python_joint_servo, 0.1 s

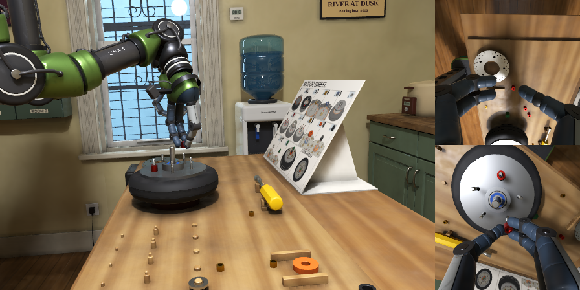R joints -39 14 95 -39 -108 -97, 472 23 147, -4 4 -100, -56 83 6, 3, tips 0 -12 145, 12 8 147, -12 7 147. L joints 27 -6 121 20 -80 152, 443 361 169, 0 0 -100, 100 -7 0, 30, tips 0 24 129, 12 -23 131, -12 -23 131. Torso joints 777. Base. Camera 486 -800 284, 7 98 -18, 100 -8 -4
right.servo_j([-0.683, 0.237, 1.651, -0.677, -1.877, -1.700])
right.gripper.move(0.003)
right.move_thumb(0.000, -0.012, 0.145)
right.move_index(0.012, 0.008, 0.147)
right.move_middle(-0.012, 0.007, 0.147)
left.servo_j([0.463, -0.104, 2.112, 0.341, -1.394, 2.652])
left.gripper.move(0.030)
left.move_thumb(0.000, 0.024, 0.129)
left.move_index(0.012, -0.023, 0.131)
left.move_middle(-0.012, -0.023, 0.131)
torso.move(0.777)
base.move(0.000, 0.000, 0.000)

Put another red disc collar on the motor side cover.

right.servo_j([-0.683, 0.230, 1.638, -0.673, -1.857, -1.695])
right.gripper.move(0.000)
right.move_thumb(0.000, -0.009, 0.144)
right.move_index(0.012, 0.005, 0.146)
right.move_middle(-0.012, 0.005, 0.146)
left.gripper.move(0.031)
